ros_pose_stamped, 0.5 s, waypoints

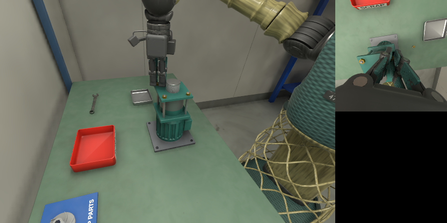R 675 -302 985, -1 -1 -100, -56 -83 1, 8. Camera 869 151 1234, -37 -70 -61, -90 43 5
pose: {position: {x: 0.6753, y: -0.3019, z: 0.9845}, orientation: {x: 0.956, y: -0.293, z: -0.002, w: 0.004}}
gripper: {position: 0.0079}

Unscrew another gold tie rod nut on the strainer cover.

pose: {position: {x: 0.6759, y: -0.3018, z: 0.9852}, orientation: {x: 0.973, y: 0.231, z: -0.003, w: 0.000}}
gripper: {position: 0.0001}
